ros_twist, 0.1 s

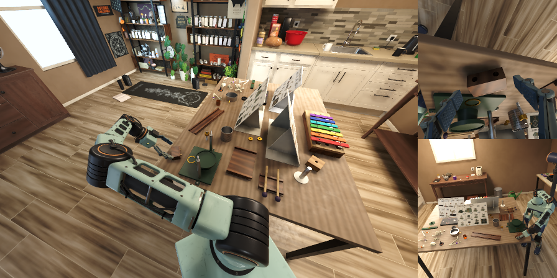R 582 86 852, -14 -57 -81, 97 -23 -1, 108. Base. Camera -6 101 1493, 64 -29 -71, -42 -91 0

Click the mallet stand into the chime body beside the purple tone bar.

twist: {linear: {x: -0.011, y: -0.037, z: -0.065}, angular: {x: 0.00, y: 0.00, z: 0.00}}
gripper: {position: 0.108}
cmd_vel: {linear: {x: 0.000, y: 0.000}, angular: {z: 0.00}}
